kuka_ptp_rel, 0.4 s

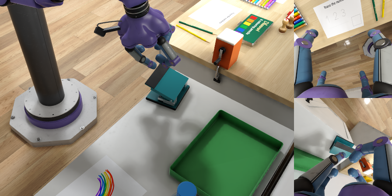R joints 40 24 69 72 -125 -26, 713 -444 123, 19 13 -97, 44 88 20, 14, tips 0 0 179, 34 0 132, 0 34 132, -34 0 132. L joints 49 0 55 47 -131 138, 736 258 92, 0 0 -100, 0 -100 0, 195, tips 0 110 179, 110 0 179, 0 -110 179, -110 0 179. Camera 882 -1129 720, -18 67 -72, 96 27 1

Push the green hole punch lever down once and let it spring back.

R: PTP_REL {A1 9.66, A2 -7.30, A3 -16.48, A4 -13.77, A5 -1.22, A6 0.05}
L: PTP_REL {A1 -0.05, A2 -0.02, A3 0.12, A4 0.05, A5 -0.09, A6 0.07}
